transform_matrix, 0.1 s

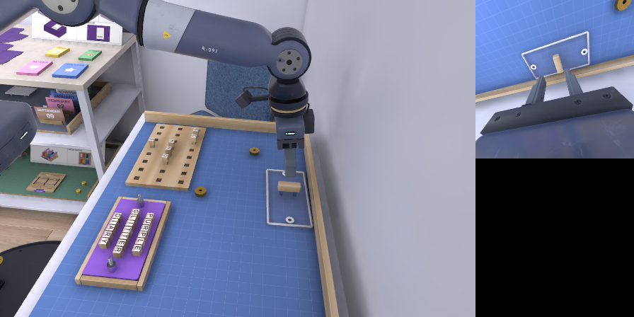R 770 34 112, 16 0 -99, -2 100 0, 40. Base. Camera 689 -509 518, -4 80 -60, 100 8 5
matrix: -0.986 -0.018 0.163 0.770 -0.018 1.000 -0.001 0.034 -0.163 -0.004 -0.987 0.112; gripper: 0.040
base: 0.000 0.000 0.000

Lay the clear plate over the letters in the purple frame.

matrix: -0.985 -0.012 0.171 0.779 -0.012 1.000 0.001 0.038 -0.171 -0.001 -0.985 0.108
